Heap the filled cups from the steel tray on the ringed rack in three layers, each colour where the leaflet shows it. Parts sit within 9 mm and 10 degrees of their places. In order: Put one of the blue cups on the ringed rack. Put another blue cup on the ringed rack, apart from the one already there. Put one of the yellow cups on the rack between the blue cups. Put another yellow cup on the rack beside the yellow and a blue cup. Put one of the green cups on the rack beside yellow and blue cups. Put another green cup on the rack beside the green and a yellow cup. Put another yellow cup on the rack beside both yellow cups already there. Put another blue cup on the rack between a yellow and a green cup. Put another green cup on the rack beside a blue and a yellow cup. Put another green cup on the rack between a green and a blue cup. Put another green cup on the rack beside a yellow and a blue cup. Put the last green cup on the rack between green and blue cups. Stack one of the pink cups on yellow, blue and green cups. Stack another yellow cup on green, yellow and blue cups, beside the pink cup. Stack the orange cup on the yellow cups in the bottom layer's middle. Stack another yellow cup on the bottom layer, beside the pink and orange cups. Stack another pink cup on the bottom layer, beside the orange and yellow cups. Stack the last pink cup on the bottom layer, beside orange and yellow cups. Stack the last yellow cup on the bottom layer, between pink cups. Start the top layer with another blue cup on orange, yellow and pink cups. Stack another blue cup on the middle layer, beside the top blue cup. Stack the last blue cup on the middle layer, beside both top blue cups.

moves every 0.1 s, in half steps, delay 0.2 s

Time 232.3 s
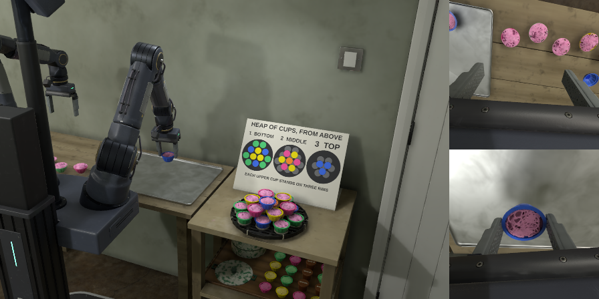C523 R445689674504598517403500525059e438572613 L334650690500600500405500530110e298564626

R589488434498514499500
R589488434498514499500
R588488436500512500500
R588488436500512500500
R588488436500512500500
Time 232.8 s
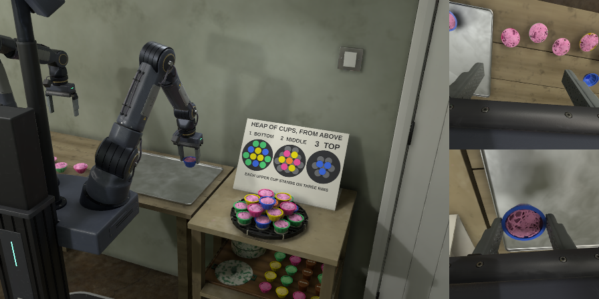C523 R470687657506598516407500536059e448569599 L334650690500600500405500530110e298564626

R590488433498514499500
R588488436500512500500
R588490436501512498500
R588488436501512498500
R589488434498512499500
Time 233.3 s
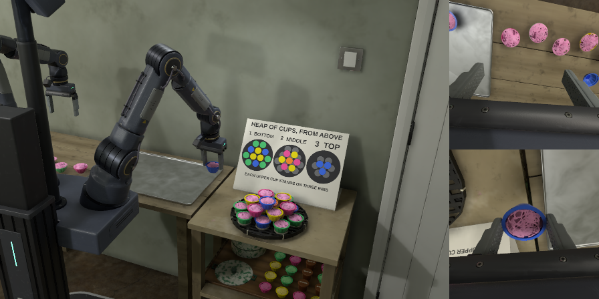C523 R496684638508599515412499547059e455570587 L334650690500600500405500530110e298564626

R589488434498510499500
R588490436500508500500
R586492435500508500500
R586494435500508500500
R578500441500506497500
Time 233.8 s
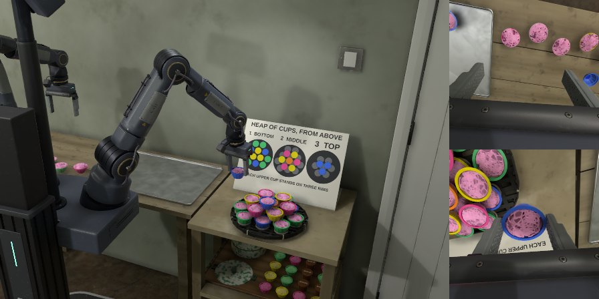C523 R520681621509599515417499555059e462574584 L334650690500600500405500530110e298564626

R566506452500504497500
R546514466500504500500
R527518478
R512512489
R504502495500500497500
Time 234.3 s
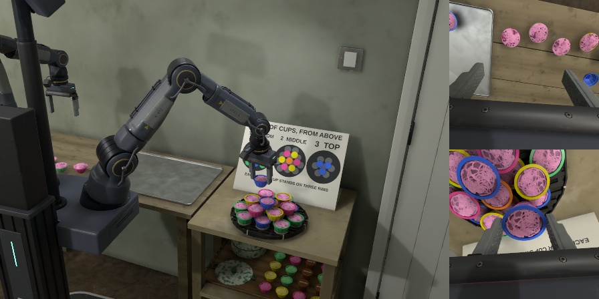C523 R537683608509599514419499559059e471580584 L334650690500600500405500530110e298564626

hold
hold
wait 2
R496496499
R494496500
hold
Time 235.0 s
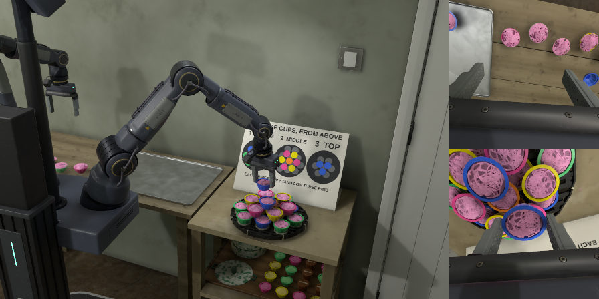C523 R539684608511598514420500559059e471580584 L334650690500600500405500530110e298564626

hold
hold
R498522499
R500542497
R500544497
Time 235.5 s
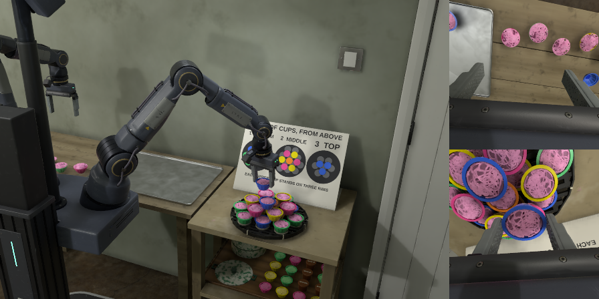C523 R538686608511598514419500559059e471581584 L334650690500600500405500530110e298564626

R498530499
R497520500
R497512500500500500511
R498504499
hold
